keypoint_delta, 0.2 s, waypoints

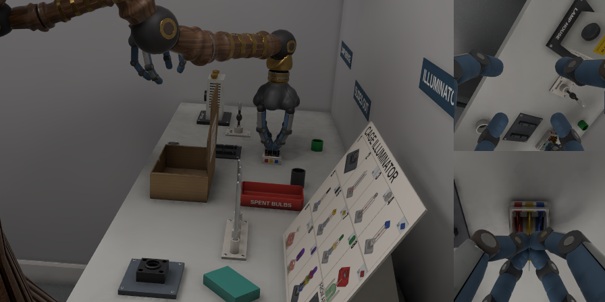R 160 517 1611, 0 100 -3, 63 -2 -77, 2, tips 0 -12 179, 12 -1 179, 1 10 179, -11 -1 179. L -182 375 1865, 36 92 17, 19 -25 95, 89, tips 0 55 179, 55 0 179, 0 -55 179, -55 0 179. Base. Camera 565, 2 32 95, 100 -5 0

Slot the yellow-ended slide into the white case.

R499501496504501503498501510t500508495i488501493m498486491r513500493 L500500500501499504499501496i500500500m500500500r500500500 B500500500
